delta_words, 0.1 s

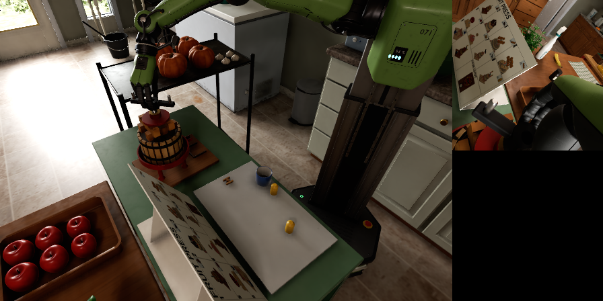R -244 462 730, -3 100 3, -18 2 -98, 31, tips 18 21 124, 25 67 125, 7 67 125, -10 43 56. Base. Camera 771, -1 68 73, 100 2 0

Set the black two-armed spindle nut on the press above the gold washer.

R left 2 up 2 near 1 tipaway 0 close 15t501543483i497481494m499483493r500499501 B500500500
